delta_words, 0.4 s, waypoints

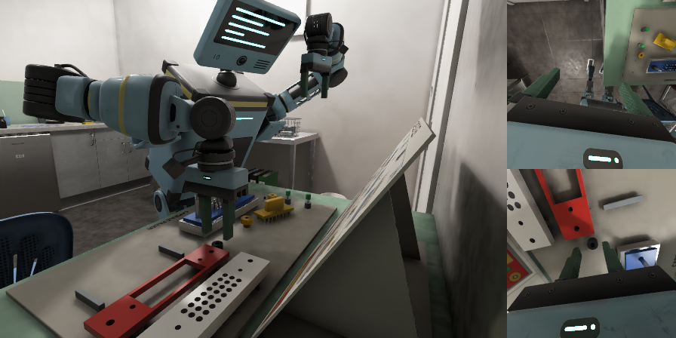R -65 230 475, 1 100 0, -86 1 51, 40. L 204 -40 940, 0 100 0, -71 0 -70, 110. Base. Camera 282, 0 23 97, 100 -2 0

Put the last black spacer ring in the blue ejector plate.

R down 30 away 2 tipaway 0 L near 1 B500500500
